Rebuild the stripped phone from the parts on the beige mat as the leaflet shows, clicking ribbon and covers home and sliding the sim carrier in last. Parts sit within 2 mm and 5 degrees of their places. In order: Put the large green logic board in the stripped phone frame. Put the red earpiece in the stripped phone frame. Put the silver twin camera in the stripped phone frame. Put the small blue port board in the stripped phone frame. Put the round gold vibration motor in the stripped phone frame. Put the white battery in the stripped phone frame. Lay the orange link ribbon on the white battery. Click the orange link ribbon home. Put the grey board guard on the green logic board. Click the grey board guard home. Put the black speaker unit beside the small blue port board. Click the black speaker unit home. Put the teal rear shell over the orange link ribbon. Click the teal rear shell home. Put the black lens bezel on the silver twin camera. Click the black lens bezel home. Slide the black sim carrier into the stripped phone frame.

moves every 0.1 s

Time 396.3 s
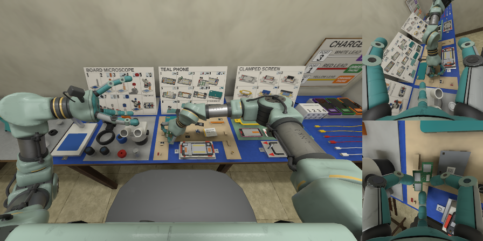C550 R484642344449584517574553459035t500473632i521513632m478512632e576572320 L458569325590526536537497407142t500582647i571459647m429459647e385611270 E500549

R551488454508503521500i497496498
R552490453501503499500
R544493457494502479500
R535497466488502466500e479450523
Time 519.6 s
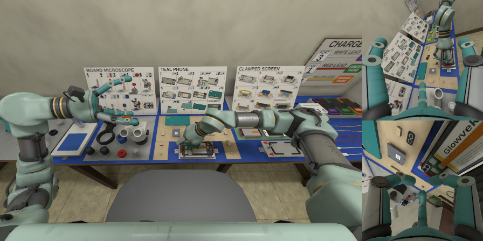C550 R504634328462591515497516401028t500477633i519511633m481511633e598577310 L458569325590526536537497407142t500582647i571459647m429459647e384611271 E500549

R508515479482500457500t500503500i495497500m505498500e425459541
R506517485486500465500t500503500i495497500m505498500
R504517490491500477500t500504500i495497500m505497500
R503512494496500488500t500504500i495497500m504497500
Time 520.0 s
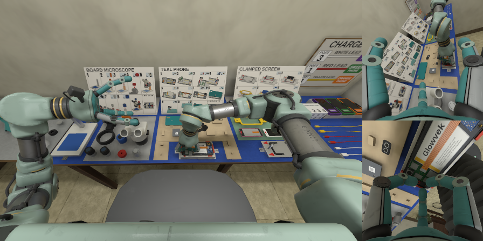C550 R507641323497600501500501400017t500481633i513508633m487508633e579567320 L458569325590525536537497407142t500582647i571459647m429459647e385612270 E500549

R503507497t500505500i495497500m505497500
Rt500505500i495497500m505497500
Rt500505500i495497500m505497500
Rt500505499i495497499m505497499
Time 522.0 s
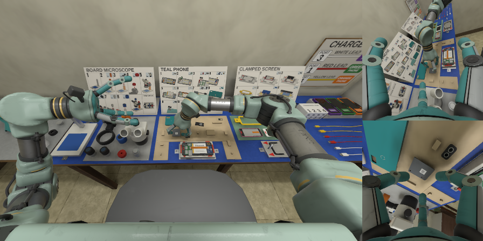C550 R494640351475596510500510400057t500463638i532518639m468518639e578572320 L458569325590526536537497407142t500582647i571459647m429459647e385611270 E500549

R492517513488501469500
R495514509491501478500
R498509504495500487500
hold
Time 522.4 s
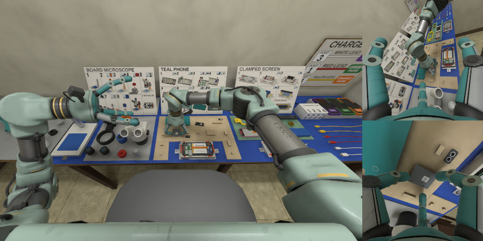C550 R493645354499600500500500400057t500463638i532518639m468518639e556566324 L458569325590526536537497407142t500582647i571459647m429459647e385611270 E500549

hold
hold
hold
R501504500501501501500
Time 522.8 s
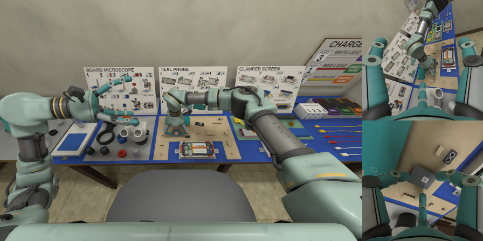C550 R493645354501600500500500400057t500463638i532518639m468518639e554566324 L458569325590526536537497407142t500582647i571459647m429459647e385611270 E500549

R501509500
R501512499
R501511499
R501507499
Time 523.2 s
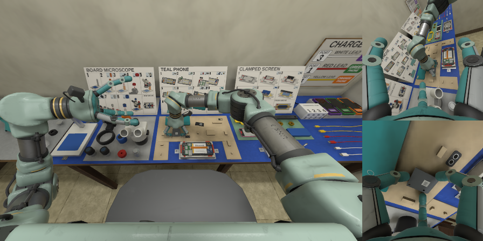C550 R493649354500600500499500400057t500463638i532518639m468518639e554569324 L458569325590526536537497407142t500582647i571459647m429459647e385611270 E500549

hold
hold
hold
hold
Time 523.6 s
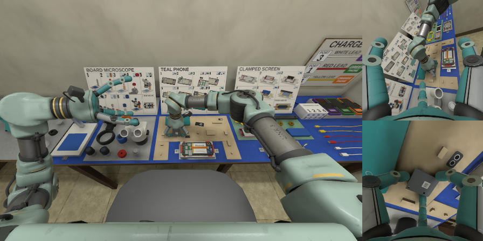C550 R493649354500600500499500400057t500463638i532518639m468518639e554569324 L458569325590526536537497407142t500582647i571459647m429459647e385611270 E500549

R501498498500501500500t500501500i499499498m501499498
Rt500505495i496498494m504498494
hold
R501498499500500499500t500503496i496498497m504498497
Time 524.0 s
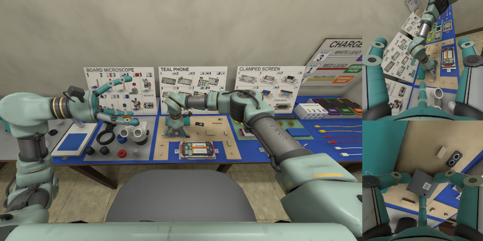C550 R493649354500600500499500400049t500468634i529517633m472517633e554569324 L458569325590526536537497407142t500582647i571459647m429459647e385611270 E500549

Rt500501501i499499500m501499500
Ri496498499m504497499
Rt500503501i493496497m507496497
Rt500503497i496498499m504498499
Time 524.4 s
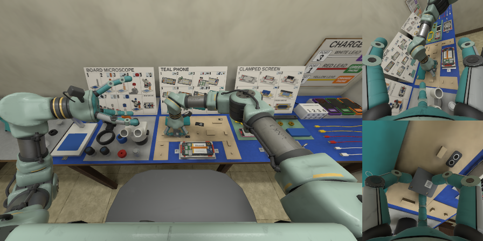C550 R493649354501600500499500400040t500469635i523513632m477513632e553569324 L458569325590526536537497407142t500582647i571459647m429459647e385611270 E500549

Rt500503497i496498500m504498500
Ri497498501m503498501
Rt500507500i496498501m504498501
Rt500506500i496498500m504498500
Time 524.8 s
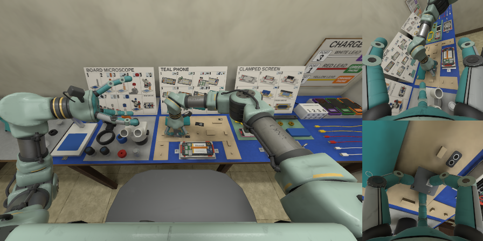C550 R493649354501600500499500400032t500474633i520512633m480512633e553569324 L458569325590526536537497407142t500582647i571459647m429459647e385611270 E500549

Rt500494502i511506503m489506503
Rt500485509i523513514m478512513
Rt500479513i521512514m479512514
Rt500488510i517510512m490506508
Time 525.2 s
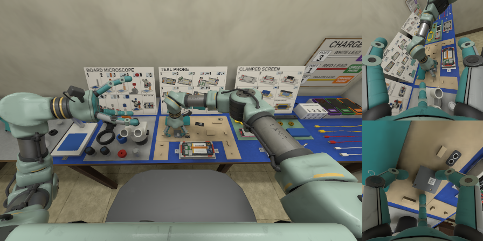C550 R493648354501600500499500400070t500457644i535519644m460523646e553568324 L458569325590525536537497407142t500582647i571459647m429459647e385612271 E500549

Rt500496504i513509507m500500501
R502504498500500501500t500501501i504504502m502499500
Ri502502501
Rt500494500i482491496m518490496
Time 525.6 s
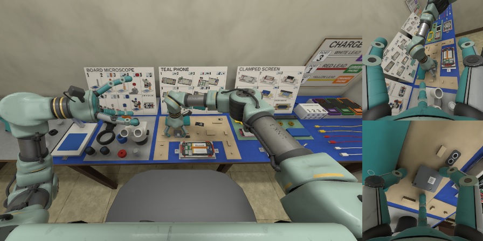C550 R493648354501600500499500400073t500456646i540522647m461522646e553568324 L458569325590526536537497407142t500582647i571459647m429459647e385612271 E500549

Rt500499500i499500500m501500501
Rt500501500i499501500
R501500499i505504501
R501495499i506504501m492504501
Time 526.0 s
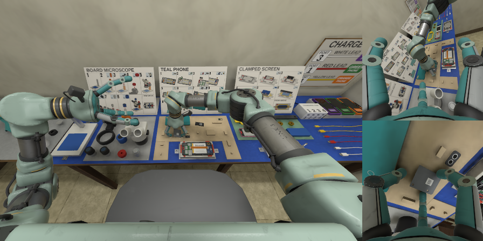C550 R493648354500600500499500400066t500456646i535521646m468519646e553568324 L458569325590526536537497407142t500582647i571459647m429459647e385611271 E500549

R502490498501501502500i506503501m491504501
R503485497504502505500i505502501m492504501
R505483496508504510500i501500500m498501500
R507484495511505516500i499499500m501499500
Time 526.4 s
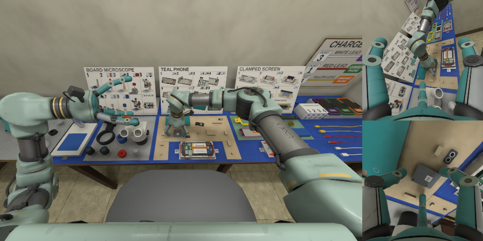C550 R494644353494600505496505400075t500456646i540523647m460523647e558567324 L458569325590525536537497407142t500582647i571459647m429459647e385611270 E500549

R508486494512506520500m502499500
R508487494512506521500i498499500m502499500
R506490494510505517500
R503493495507504511500
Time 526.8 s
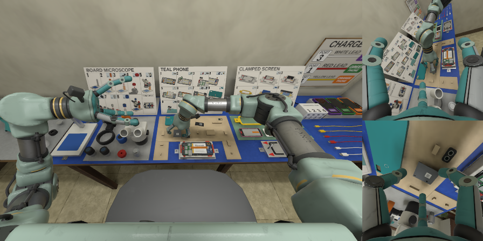C550 R495641352475595518488516402072t500456646i538522647m461522647e574571321 L458569325590526536537497407142t500582647i571459647m429459647e384611270 E500549

R501496497
hold
hold
hold
R502503502
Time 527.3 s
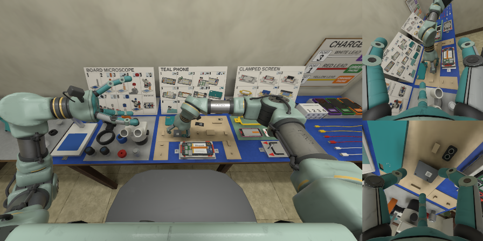C550 R495640352472594521486517403072t500456646i538522647m462522647e578572320 L458569325590526536537497407142t500582647i571459647m429459647e385611270 E500549

R503508504
R502510506
R500510506
R498506505
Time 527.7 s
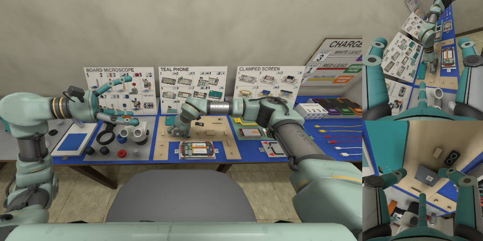C550 R495643354472594521486517403072t500456646i538522647m462522647e577574320 L458569325590526536537497407142t500582647i571459647m429459647e384611270 E500549

R496503504
R494500504
R494499504
R495499502
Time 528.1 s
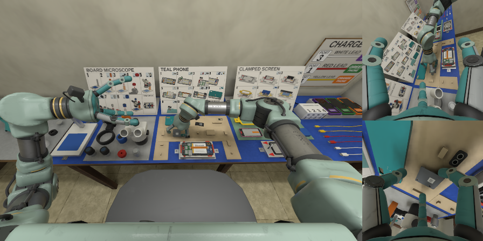C550 R493644356472594521486517402072t500456646i538522647m462522647e575575320 L458569325590526536537497407142t500582647i571459647m429459647e384611270 E500549

hold
hold
Ri500500499
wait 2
R503498498t500505494i496497494m505498494
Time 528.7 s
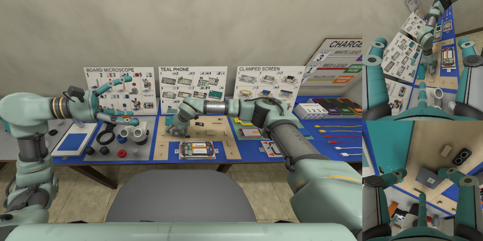C550 R492644356472594521486517403072t500456646i538522646m462522647e574575320 L458569325590526536537497407142t500582647i571459647m429459647e385611270 E500549

R505497497
R506493496t500505494i496498494m504498494
R505490497499499499500t500505494i496498494m503498494
R502492497496498495500t500505498i495498499m504497499
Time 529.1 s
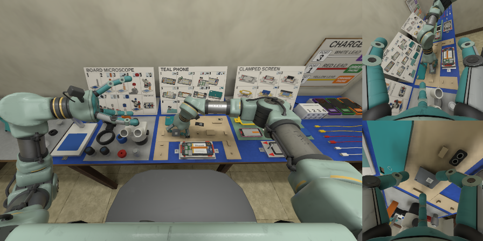C550 R494643355472594521486517402057t500463639i532518638m468519639e575574320 L458569325590526536537497407142t500582647i571459647m429459647e384611270 E500549

R499498497493497489500t500513496i484491494m516490494
R496503497490496485500t500499500i500500499m501499498
R496504498488495482500t500502500i496497497m504497497
R496504498488495482500t500494501i506503498m494503498
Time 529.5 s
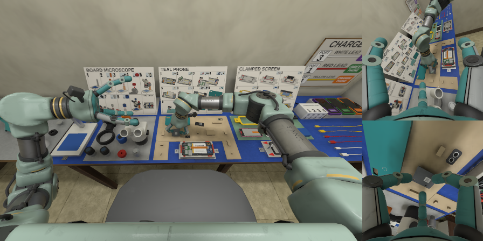C550 R493644354485598510492509401044t500468637i525515636m475514636e566569323 L458569325590526536537497407142t500582647i571459647m429459647e385611270 E500549

R496503497489495484500t500497499i505503500m495503500
R498502497492497489500i505503502
R499500498496498494500i503502502
Rm499501501
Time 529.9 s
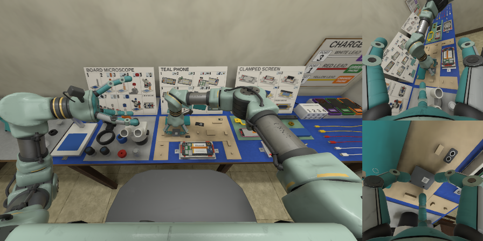C550 R493645354499600500497500400053t500465636i530517636m470517635e555566324 L458569325590526536537497407142t500582647i571459647m429459647e385611270 E500549

hold
hold
hold
R501504499500501500500
R500508499501502500500
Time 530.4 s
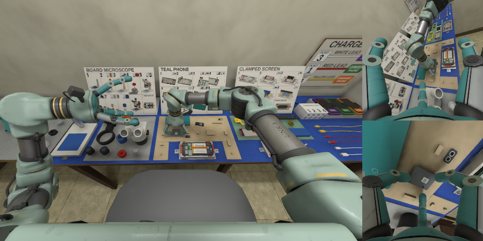C550 R493645354500600500497500400053t500465636i530517636m470517636e554566324 L458569325590526536537497407142t500582647i571459647m429459647e385611270 E500549

R500511499
R500509499
R501505499
R501502499
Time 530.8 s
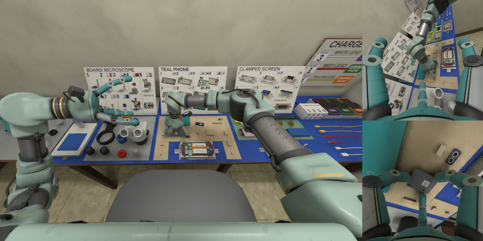C550 R492649354500600500495500400053t500465636i530517636m470517636e553569324 L458569325590526536537497407142t500582647i571459647m429459647e385611270 E500549

hold
hold
hold
R501499499t500503498i497498496m503498496
R501500499t500506496i496498496m504498496
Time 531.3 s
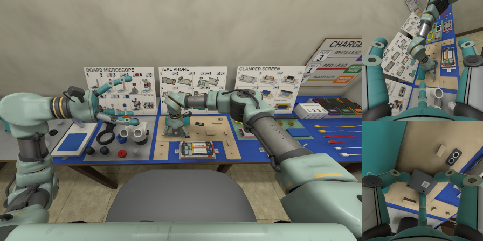C550 R493649354500600500495500400052t500466635i529517635m471517635e553569324 L458569325590526536537497407142t500582647i571459647m429459647e385611270 E500549

Rt500505497i496498497m504498497
Rt500500501i499500500m501500500
Ri495498499m505498499
Rt500501501i493497498m507497498
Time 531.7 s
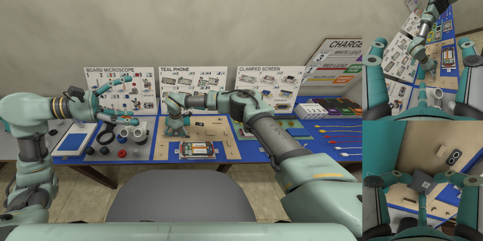C550 R493649354500600500495500400049t500468634i529516634m471516634e553569324 L458569325590526536537497407142t500582647i571459647m429459647e385611270 E500549

hold
Rt500503499
hold
hold
R501498499
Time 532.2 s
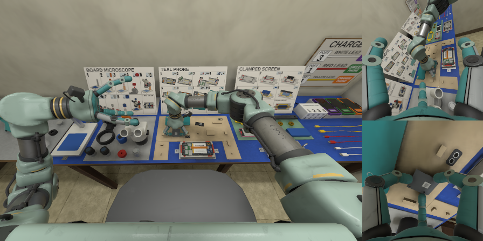C550 R493649354500600501495501400048t500470634i529515634m471516634e553569324 L458569325590526536537497407142t500582647i571459647m429459647e385611270 E500549

R501495498500500501500t500501500m508498497
R502486497501500504500
R504476494504500509500
R508470490508499520500i493499497
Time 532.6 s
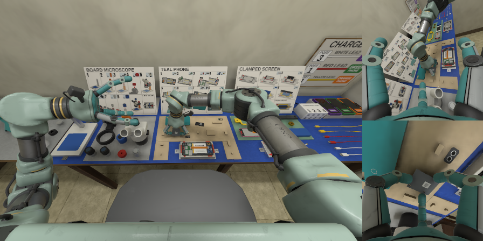C550 R493645353495600503495503400048t500470634i529515634m471515634e557568324 L458569325590525536537497407142t500582647i571459647m429459647e385611270 E500549

R512469484513499531500
R515471479516499539500
R517474473517498542500
R521477463517497539500i492500498
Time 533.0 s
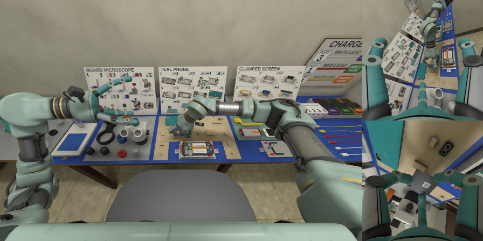C550 R496636347456588519493517402048t500470634i529515634m471515634e585574317 L458569325590526535537497407142t500582647i571459647m429459647e384611270 E500549

R524481453515497531500
R524487450506496510500
R520494452497496487500
R514501462489497470500
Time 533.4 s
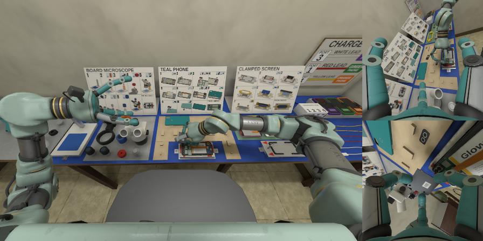C550 R502633333447582522495523403048t500470634i529516634m471515634e603581306 L458569325590526536537497407142t500582647i571459647m429459647e384612271 E500549

R510507470485497460500e446451543
R508512477483498456500i492499497
R508514481483498457500
R506516486487499466500
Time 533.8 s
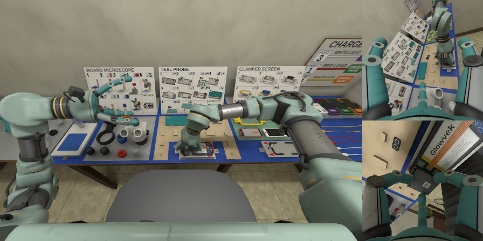C550 R506638325488599505504505400048t500470634i529516634m471515634e585567318 L458569325590526536537497407142t500582647i571459647m429459647e385612270 E500549

R505516490492500478500
R503512494496500489500
Rm508499497
hold
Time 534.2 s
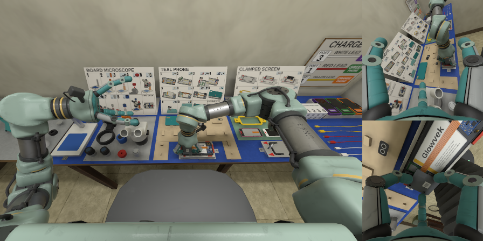C550 R507642323502600499504499400048t500470634i529516634m471516634e575565322 L458569325590526536537497407142t500582647i571459647m429459647e385612270 E500549

hold
hold
R501500501500500501500
R501502502501500502500
R502503502
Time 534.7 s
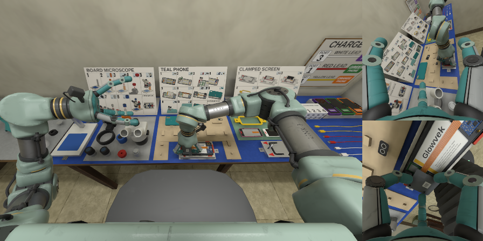C550 R507642323502600499504499400048t500470634i529516634m471516634e575566322 L458569325590525536537497407142t500582647i571459647m429459647e385612270 E500549

R501504501
Rt500499500
hold
Rt500501499i493497497m507497497
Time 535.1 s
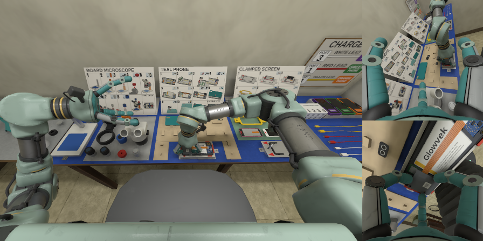C550 R507643324501600500504500400048t500469634i529516634m471516634e575567322 L458569325590526536537497407142t500582647i571459647m429459647e385612270 E500549

hold
Rt500501500
hold
R501499500500501501500
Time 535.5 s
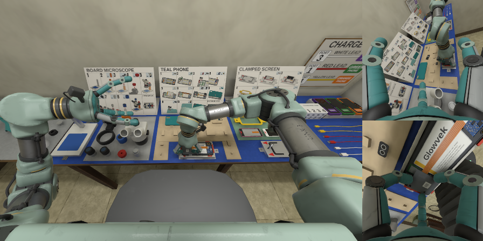C550 R507643324501600500504500400047t500470634i529515634m471515634e575567322 L458569325590526536537497407142t500582647i571459647m429459647e385612270 E500549

R502499501500502501500
hold
hold
hold
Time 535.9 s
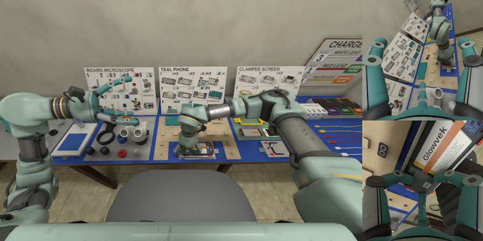C550 R508643324500600500503500400047t500470634i529516634m471515634e576567321 L458569325590526536537497407142t500582647i571459647m429459647e385612270 E500549

Ri497499499m504499499
Ri500499500m501500500
Rt500498502i501501502m499501502
Rt500497503i503502504m497501504
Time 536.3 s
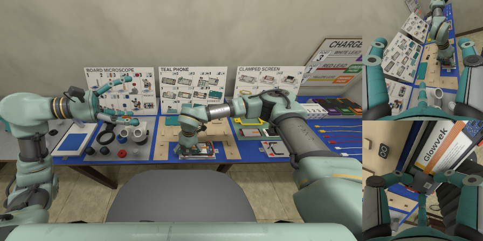C550 R508643324500600500502500400049t500470634i530516635m470516635e576567321 L458569325590526536537497407142t500582647i571459647m429459647e385612270 E500549

Rt500497504i503502504m496502504
hold
Rt500497502i503501502
Ri503501502m500500501
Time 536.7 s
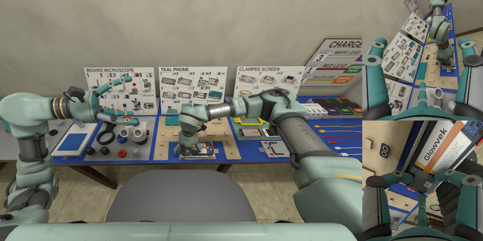C550 R508643324500600500502500400053t500469637i531517638m467518638e576567322 L458569325590526536537497407142t500582647i571459647m429459647e385612271 E500549

Rt500497501i503501503
Rt500497500
Rt500498499i503502502
Rt500500498i503502502
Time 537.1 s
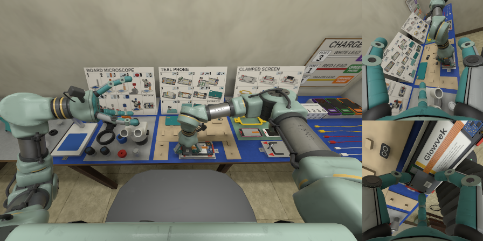C550 R508643324500600500502500400054t500467636i531517638m467517639e576566322 L458569325590526536537497407142t500582647i571459647m429459647e385612270 E500549

R501501498t500500501i504502502
R501500498t500500503
R501499498t500499504i505502503
R501498498
R501497498
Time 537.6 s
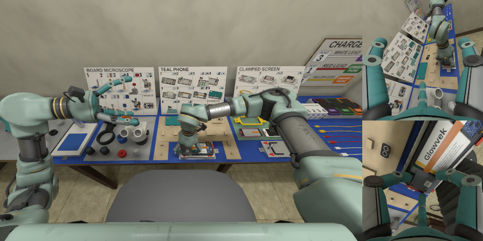C550 R508642324500600500502500400056t500467639i533518640m467517639e576566322 L458569325590526536537497407142t500582647i571459647m429459647e385612270 E500549

R501494498
R501491498t500498501i502501500
R501488499t500498500i499500499
R501489499i498500498m500501500
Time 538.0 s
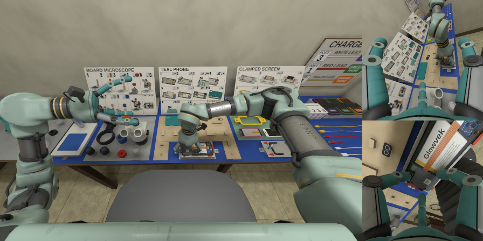C550 R507640324500600500502500400058t500465640i535519640m467517639e576565321 L458569325590526536537497407142t500582647i571459647m429459647e385612270 E500549

R501492499t500498499i497500498
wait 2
Rt500499500
hold
R501499498t500501498i496498495m504498495
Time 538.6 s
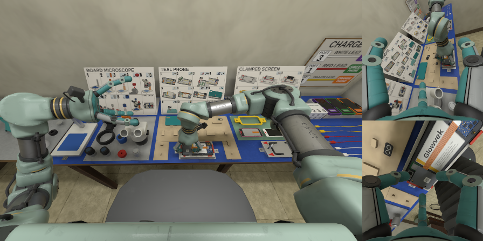C550 R508638324500600500502500400058t500463639i532519639m468518639e576564322 L458569325590526536537497407142t500582647i571459647m429459647e385612270 E500549

R501502497t500505494i496497494m505498494
R502505496501501500500i496498495m504498495
R502507496i496498498m504498498
R501506497i496498499m504498499
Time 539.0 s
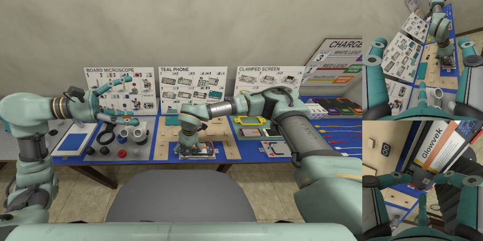C550 R508640323500600500502500400046t500468633i526515633m473515633e576565321 L458569325590526536537497407142t500582647i571459647m429459647e385612270 E500549

R501504498t500501499i495497499
R501503498t500502500i496497500m505497500
Rt500503500i496497500m505497500
R501501499t500503500i496498500m505497500
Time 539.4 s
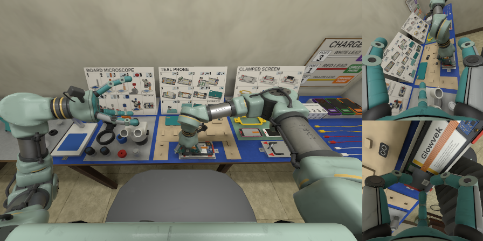C550 R508641323500600501502501400036t500470633i521512633m479512633e576566321 L458569325590526536537497407142t500582647i571459647m429459647e385612270 E500549

Rt500503500i496498500m505497500
Rt500506500i496498500m505497500
R501500499i496498500m505497500
Rt500505500i496498500m505497500
